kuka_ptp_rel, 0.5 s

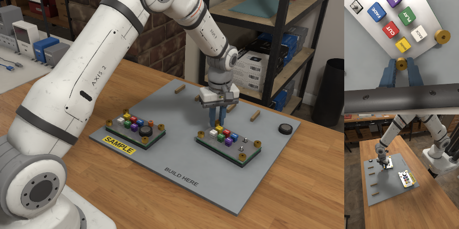R joints 2 45 92 0 43 125, 653 -25 899, 1 0 -100, -79 61 -1, 19. Torso joints 539. Base. Camera -94 -450 1508, 64 52 -57, 63 -78 0

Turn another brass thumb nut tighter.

PTP_REL {A1 0.02, A2 0.04, A3 -0.06, A4 0.01, A5 0.04, A6 -0.19}
GRIP(33.7)
